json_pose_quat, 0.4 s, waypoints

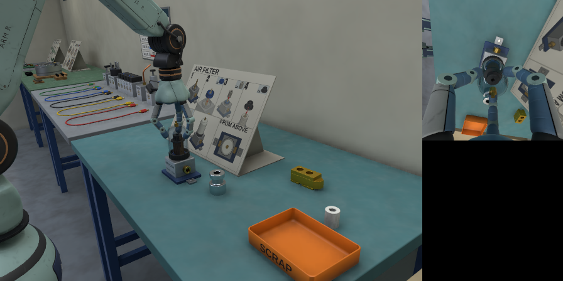R 414 101 134, 0 0 -100, 98 -22 0, 48, tips 0 -29 146, 27 14 146, -31 19 146. Base. Camera 19 -712 439, 50 79 -35, 83 -55 -6
{"arm": {"position": [0.414, 0.101, 0.134], "rotation": [0.001, -0.781, -0.625, 0.000], "gripper": 0.048, "thumb": [0.000, -0.029, 0.146], "index": [0.027, 0.014, 0.146], "middle": [-0.031, 0.019, 0.146]}, "base": [0.000, 0.000, 0.000]}

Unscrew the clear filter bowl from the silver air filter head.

{"arm": {"position": [0.414, 0.098, 0.135], "rotation": [0.002, -0.443, -0.896, -0.002], "gripper": 0.033, "thumb": [0.000, -0.002, 0.134], "index": [-0.006, -0.002, 0.127], "middle": [0.001, -0.002, 0.129]}}
